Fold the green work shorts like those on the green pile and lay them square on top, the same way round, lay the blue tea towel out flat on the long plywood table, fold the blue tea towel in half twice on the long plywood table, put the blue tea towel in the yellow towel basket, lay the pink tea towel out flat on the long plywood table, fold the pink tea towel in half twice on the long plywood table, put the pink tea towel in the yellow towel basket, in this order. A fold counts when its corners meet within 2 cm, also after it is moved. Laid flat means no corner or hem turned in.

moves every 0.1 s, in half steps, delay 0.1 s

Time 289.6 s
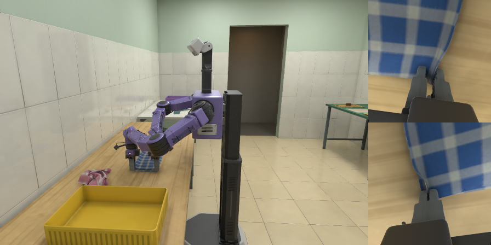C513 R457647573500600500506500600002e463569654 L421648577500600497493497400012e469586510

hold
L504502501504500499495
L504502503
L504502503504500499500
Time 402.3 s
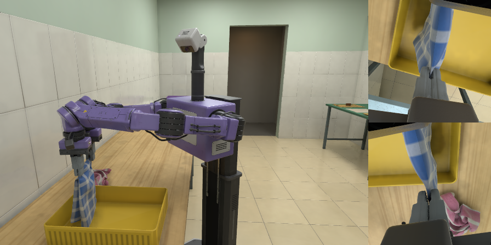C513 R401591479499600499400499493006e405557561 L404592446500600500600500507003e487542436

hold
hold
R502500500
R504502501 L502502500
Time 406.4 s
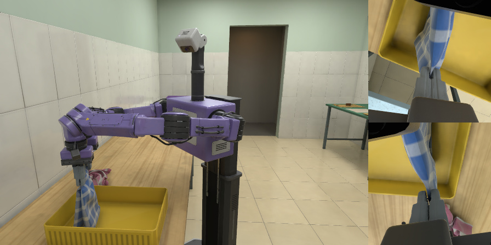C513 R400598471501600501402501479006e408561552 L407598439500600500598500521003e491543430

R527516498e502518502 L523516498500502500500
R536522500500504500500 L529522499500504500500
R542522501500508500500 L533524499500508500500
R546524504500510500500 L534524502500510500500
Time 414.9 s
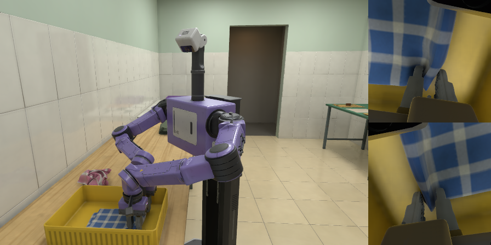C513 R457645470500600500401500512020e418586545 L453645437500600500599500488020e526563407

R516500499500498500500e507508495 L519500497
R518498499 L519498497
R514492498500498500500 L514492498500498500500
R506484499 L508484499
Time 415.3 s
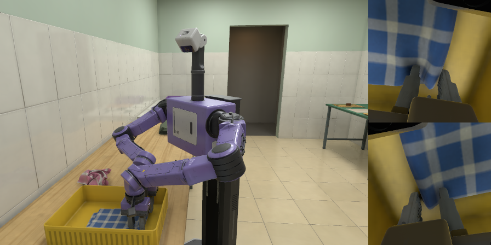C513 R459645470500600500401500511028e419587544 L456645437500600500599500489028e529563406

R498470500500498500500 L502470502
R492456501500496500505 L496456501500498500503e504488499
R486446502500494500500 L489446502500496500500
R477442502500490500503e485474506 L482442501500494500500
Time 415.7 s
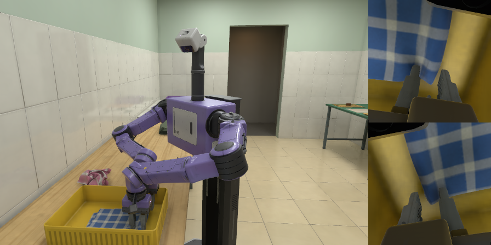C513 R459642470500600500400500510033e418584543 L456642437500600500599500489032e530561406

R461446501500484500500 L470442497500492500500
R447450503500478500503 L456444495500492500497
R431458500500474500500 L444450493500490500500
R421468501500470500504e481490527 L439456492500490500500
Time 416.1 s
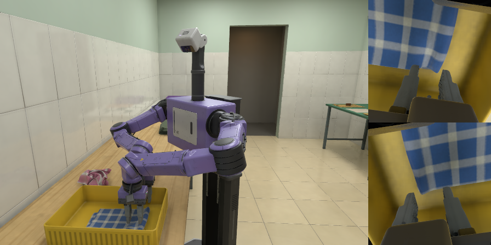C513 R454633470500600500400500503039e416580545 L452633437500600500600500493031e528558406

R415480502500466500500e485500528 L434466493500490500500
R411492501500462500504e489508529 L434472493500490500500
R407498500500458500500e491510527 L432478494500488500500
R403500500500456500503e494512525 L430482494500488500500
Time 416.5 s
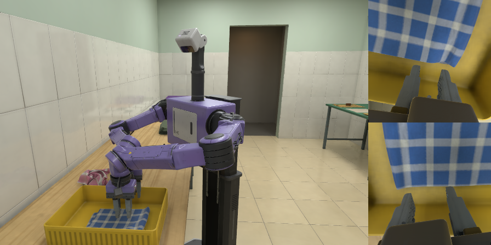C513 R440629470500600500402500483047e413580550 L441626435500600500600500499028e518555409

R398502501500454500500e494510521 L428486496500488500500
R394502500500456500503e495508517 L428488496500488500500
R397502499500458500500e498506514 L430490496500490502500
R405504500500462500500e499506508 L436492497500492502500
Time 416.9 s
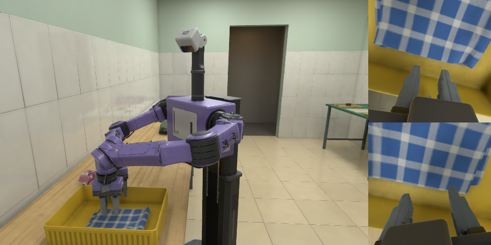C513 R426629470501600500407501462053e412581553 L431624435501600500600499505028e511555413

R425504499500470502500e499504504 L450496497500494502500
R447502499500480502500e502506502 L466498498
R470500499500488502500e500500500 L480498499498496500500
R486500500
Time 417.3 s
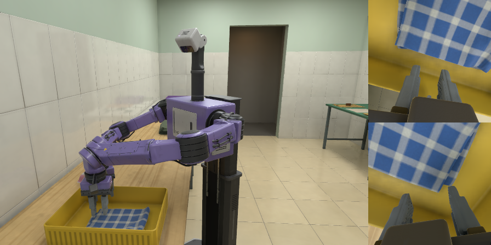C513 R413630470500600500415501447053e412582554 L423624434500600500600500509028e504555417

hold
hold
hold
hold
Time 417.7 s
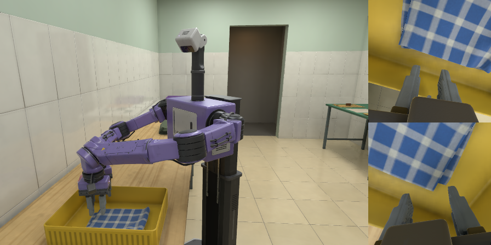C513 R412630470500600500417500444053e412582554 L421623434500600500599500510028e502555418

R500498500
R500498502 L500500502500498502500
R499496504 L500500502500494500500
R497494506500502500500 L500500502500490500500
R497490508 L500500502500484500500
R496488511500504500500 L500500502500480500500
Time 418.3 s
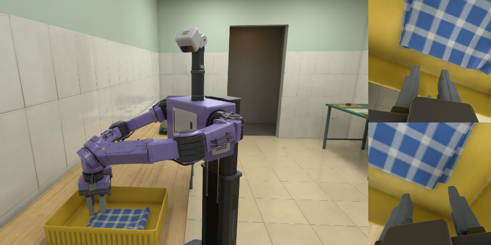C513 R411629471500600500417500445053e412581554 L421623434500600499599500513028e502555418

R496484513 L500500502500476500500
R493482517500504500500 L499500504500472500500
R493480519500504500500 L499500506502468500500
R490478523500506500497 L499500508502462500500
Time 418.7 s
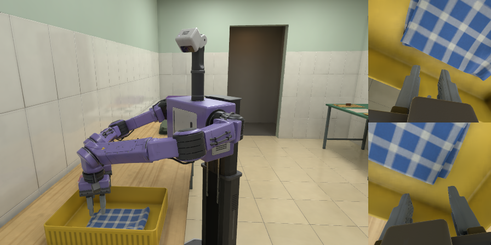C513 R410627473500600500416500446053e411580556 L421624435500600500597500526028e502554418

R490476525500506500500e490492523 L499500508500458500500e498496502
R489476527500508498500e490492525 L496500510500454500500
R491474529500508498500e490490525 L496500511500454500500
R489474531500508500500e489488529 L496498511500452500500
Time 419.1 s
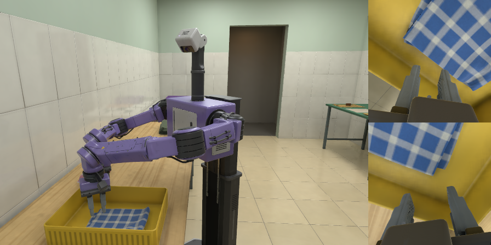C513 R409623476500600500414500449050e409578559 L421624436500600500588500547028e502553418

R489476531500506500500 L496498513500452500500
R489476531500506500497 L496498513500450500500
R491478531500506500500 L495500515500450500500
R488478533500508500500 L495500515500450502500
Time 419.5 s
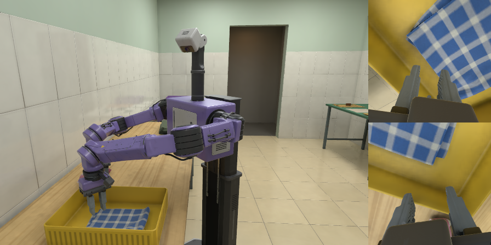C513 R407619481500600500412500452047e407576564 L420623438500600500573500568028e500551419

R490480533500508500500 L495500515500450502500
R488480533500508500500 L495500515500450500500e495490507
R488482533500508500500 L495500517502450500500e490492509
R488482534500508500497 L495500517502448500500e490492509
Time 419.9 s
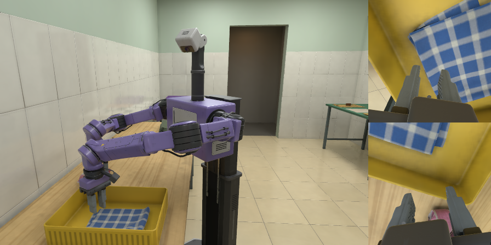C513 R406616486500600499410500456047e406574569 L419623440499600500552500585028e499549421

R488482536500508500500 L492502521500448500500e490494510
R490482537500508500500 L492502523500448500500e485490514
R489484539502508498500 L492504525500446500500e483492515
R489484539502510498497 L492504525500446500500
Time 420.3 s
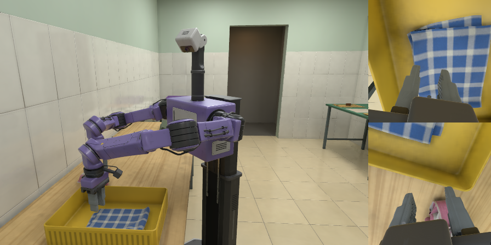C513 R404614492500600499408500460044e405572574 L418624444499600500526500597028e497548422

R489486539502510500500 L491506527500446500500
R489486539500510500500e500496538 L491506527500446500500
R489486539500508500500 L491508531500446500500
R489486539500508500500 L491506531500446500500
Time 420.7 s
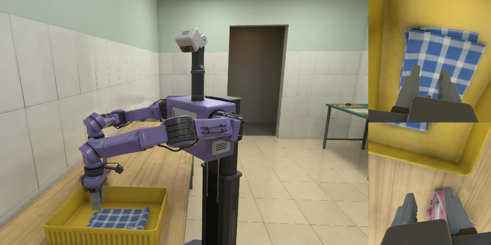C513 R402611498500600500406500465041e404570580 L417625448500600500497500600028e495546425

R489486539500508500500 L488508533502446500500
R490488537500510500496 L489508531500448500503e482496521
R490490535500510500500 L491510531500448500500
R490492533500510500500 L491510531500448500500
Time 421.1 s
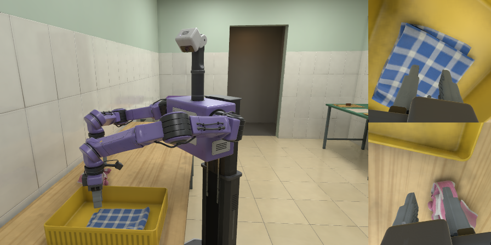C513 R400609504500600500405500469037e404569586 L415626452500600500469500595031e492544429

R491492531 L491510531500448500500
R493492531500506500500 L491512531500448500500
R491492529 L491512531498450498500
R493494527500506498497 L493516531498450498500e477502529
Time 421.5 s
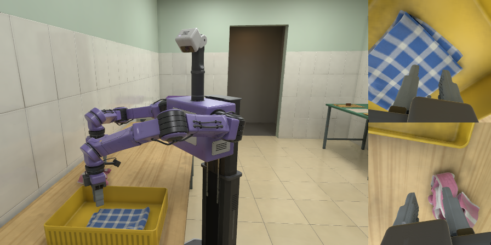C513 R399608509500600499404500474037e405567592 L414628458500600500441500581031e488543434

R492494525500506498497 L492518533498450498500
R494494525 L492520533498450498500
R492494525502504500500 L492522533499450496500
R492494525502504500500e505502519 L492522533499452496500
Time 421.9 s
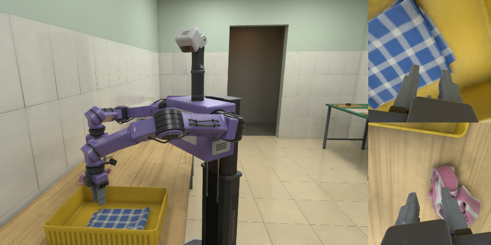C513 R398607512501600499403500476034e405567595 L413631462502600499424502564031e485543437

R492494523500504500500 L492526535498452498500
R494496523500504500500 L492526535498452498500
R494496521500504500500 L492528533498454498500
R495496519500504500500 L493526531498456498500e483516530
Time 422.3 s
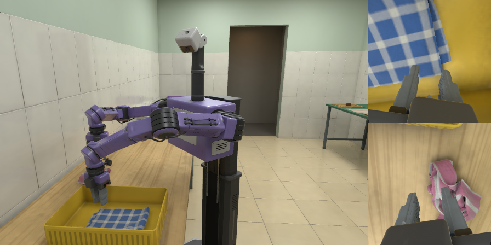C513 R396606516500600500402500478034e406567598 L411635468504600499410504542031e482544443

R495496515500504500500 L493524529498460498500
R496498513500504500500 L493522527498464498500
R496500511 L496520524498470498500
R496500510500502500497 L497518520500474500503
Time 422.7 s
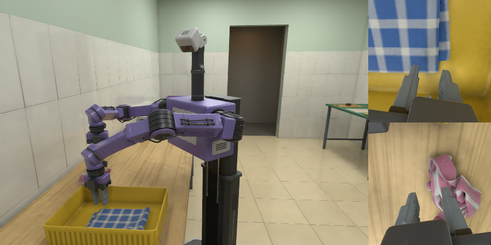C513 R396606519500600500402500480034e407566601 L410639473506600499402506520031e478547449

R499500508500502500500 L497514516500478500500
R499498506 L498512514500482500500
L498508510
L499506506500492500500
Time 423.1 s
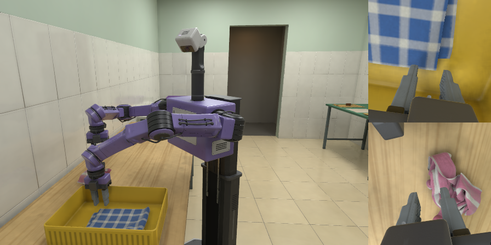C513 R395606520500600500402500481031e407566602 L410641475506600500401506510034e477548451

R500500502 L499504504
hold
hold
hold
hold
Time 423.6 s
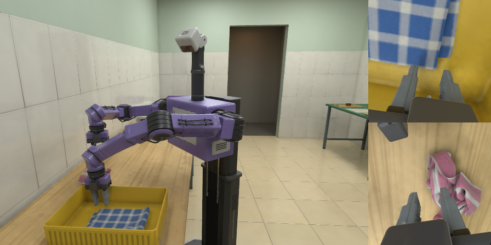C513 R395606520500600500402500481031e407566602 L409641475506600500400506508034e477548452

L500504498
L502510498
L502514498498500498500
L502516498
L501514496
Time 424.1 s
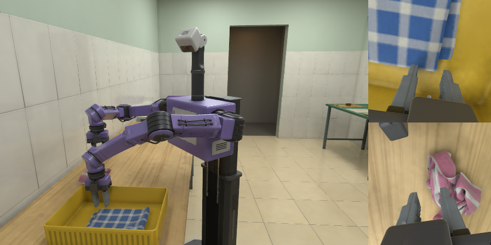C513 R395606520500600500402500481031e407566602 L410643475507600499401507508034e477549452

L501514496
L500512498
L502512500
L500510500
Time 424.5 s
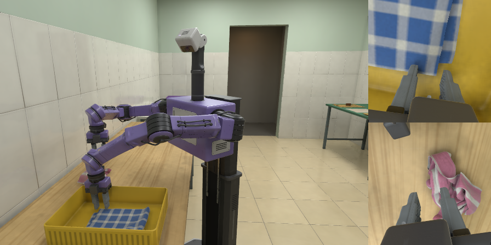C513 R395606520500600500402500481031e407566602 L410645475507600499401507508034e476551453

L500508500
L500508500
L500508500
L500508500
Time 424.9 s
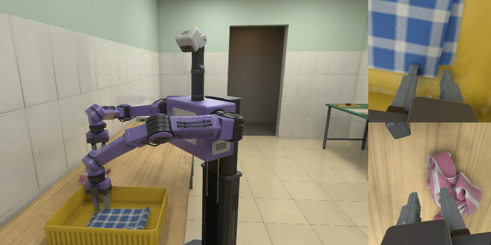C513 R395606520500600500402500481031e407566602 L410646475507600499401507508034e476552453

L500508500
L500510500
L500510500
L500512500
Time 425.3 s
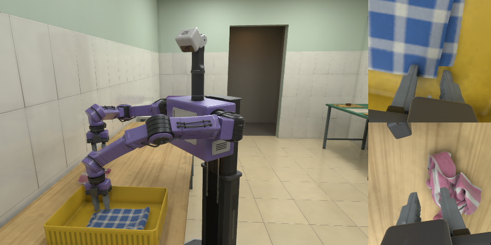C513 R395606520500600500402500481031e407566602 L410647475507600499401507508035e476552453

L500500500
hold
hold
hold
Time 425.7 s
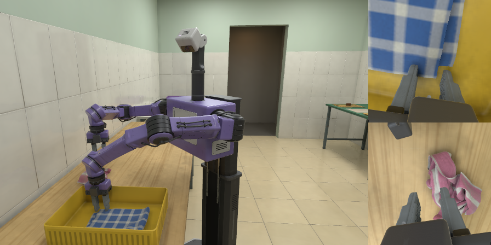C513 R395606520500600500402500481031e407566602 L410647475507600499401507508035e476552453

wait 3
L502504500
L502504500502498502500
hold
L500504500500500502495
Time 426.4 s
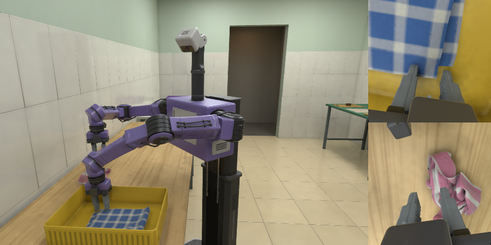C513 R395606520500600500402500481031e407566602 L410647475507600499401507507034e476552453

L498504500500500500500
L496504499500500498496
L494504501
L492504501500500498494
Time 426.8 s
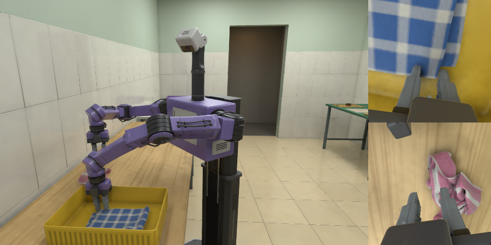C513 R395606520500600500402500481031e407566602 L410647475507600499400507507026e476552453

L494504501500500498500
L494506501501500496496
L494506501
L494504501499500494494
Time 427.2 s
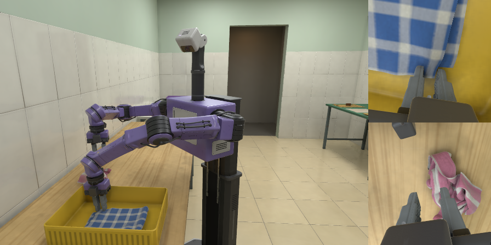C513 R395606520500600500402500481031e407566602 L409647475509600499401509507019e475554455

L492506501
L494506501499500494495
L494506499
L494506501500500498497
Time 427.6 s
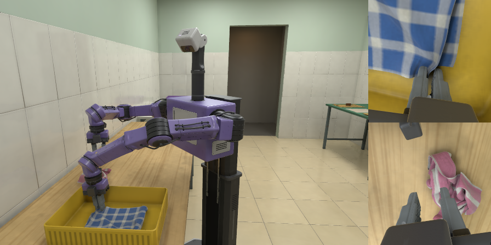C513 R395606520500600500402500481031e407566602 L408647475512599498401512507009e475557458

L492506501
L492506501
L492506501
L492506501
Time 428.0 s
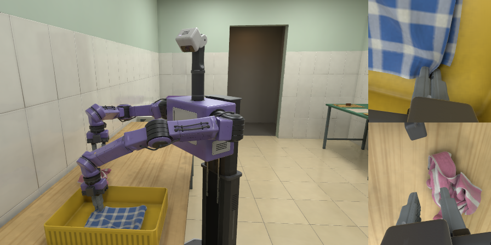C513 R395606520500600500402500481031e407566602 L407647475512599498401512507005e474558459

hold
hold
hold
hold
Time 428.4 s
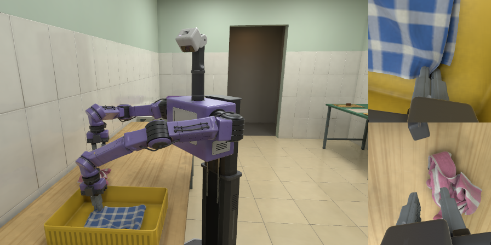C513 R395606520500600500402500481031e407566602 L406647475512599498401512507005e474559460

L500498498
L500492498
L503484496
L505474495502500500495
L507466493
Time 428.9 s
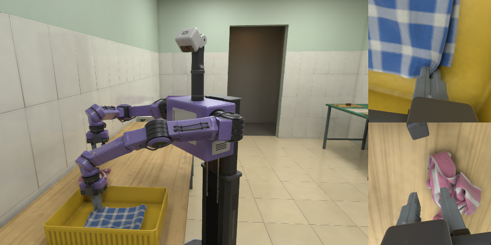C513 R395606520500600500402500481031e407566602 L406646475512599498401512507003e474558459

L507462493
L505466493
L503474494
L503484496
